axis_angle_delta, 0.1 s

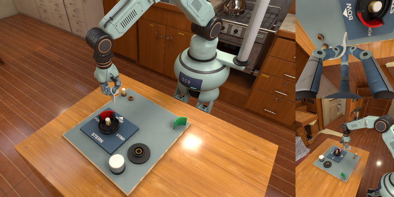R 537 -177 144, -9 -6 -99, 68 -73 -2, 1, tips 0 -12 146, 6 3 146, -6 3 146. Base. Camera 974 342 713, -59 -43 -68, -59 81 0

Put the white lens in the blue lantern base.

position: 4.4 2.1 1.4; rotation: 0.03 0.02 1.00 19.3; gripper: 0.0; thumb: 0.0 0.8 -0.4; index: -1.1 -0.6 -0.7; middle: 1.1 -0.6 -0.7
base: 0.0 0.0 0.0
